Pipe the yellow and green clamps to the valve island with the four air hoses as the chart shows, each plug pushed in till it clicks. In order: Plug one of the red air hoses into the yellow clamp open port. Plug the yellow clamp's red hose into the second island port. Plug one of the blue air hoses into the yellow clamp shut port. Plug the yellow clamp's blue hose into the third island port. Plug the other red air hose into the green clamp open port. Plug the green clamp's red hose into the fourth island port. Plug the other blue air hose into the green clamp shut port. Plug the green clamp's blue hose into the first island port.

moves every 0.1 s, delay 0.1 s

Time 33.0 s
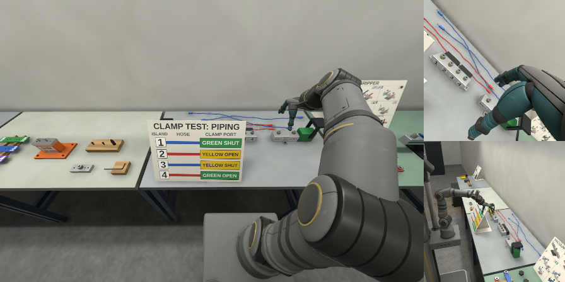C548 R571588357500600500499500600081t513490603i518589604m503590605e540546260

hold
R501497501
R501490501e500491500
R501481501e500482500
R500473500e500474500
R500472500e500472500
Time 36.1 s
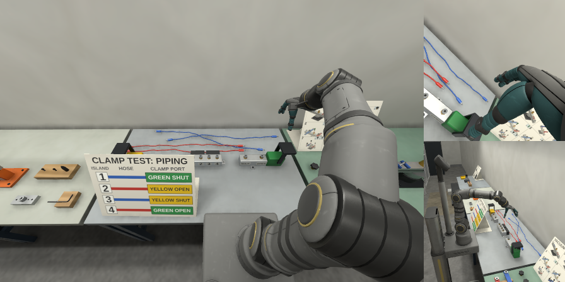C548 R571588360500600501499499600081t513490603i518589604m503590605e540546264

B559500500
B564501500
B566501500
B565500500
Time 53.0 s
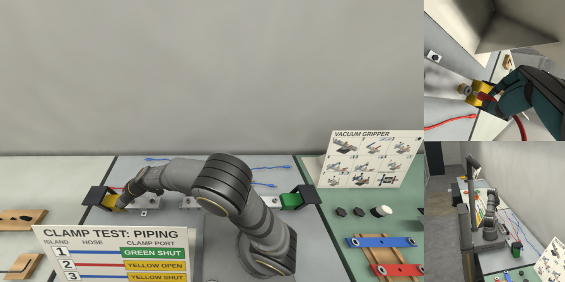C548 R410644304452574546440511421003t515529604i514550605m506538553e502556278

hold
hold
hold
hold
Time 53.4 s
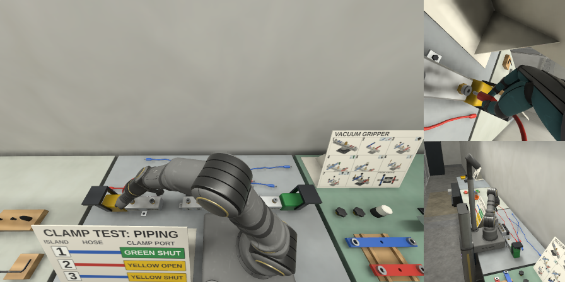C548 R410644304452574547440511421003t515529604i514550605m506538553e502556278

hold
hold
hold
hold
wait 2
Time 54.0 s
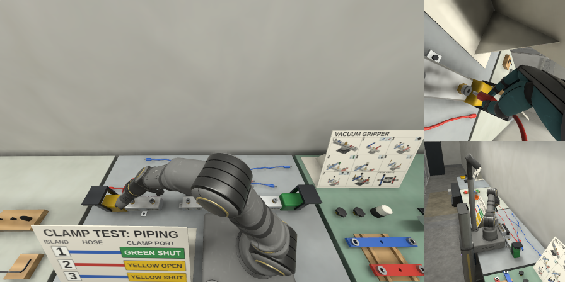C548 R410644304452574546440511421003t515529604i514550605m506538553e502556278

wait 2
R501501500501500499500
R501502500503500498500
R501503500504500498500
R501503500504500498500
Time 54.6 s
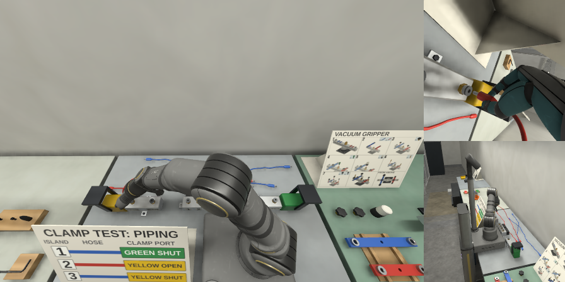C548 R410644304453574547440512421003t515529604i514550605m506538553e502556277

R501505500
R501505500
R501505500
R501504500
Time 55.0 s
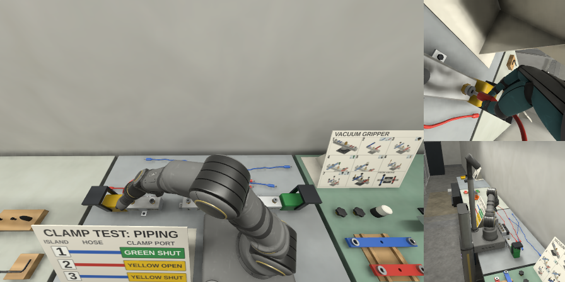C548 R410646304454574550440516421003t515529604i514550605m506538553e501556277

R501504500
R501503500
hold
Rt502511496i501488495
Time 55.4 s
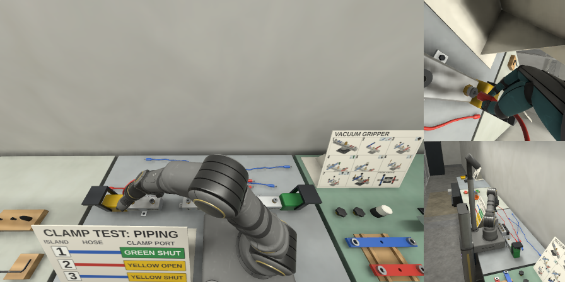C548 R410647304454573550440516421003t514529604i514550605m506538553e501557278

R502501501t502514495i502486494
Rt503516494i503484493
Rt502519492i503482492
Rt503522491i504480491
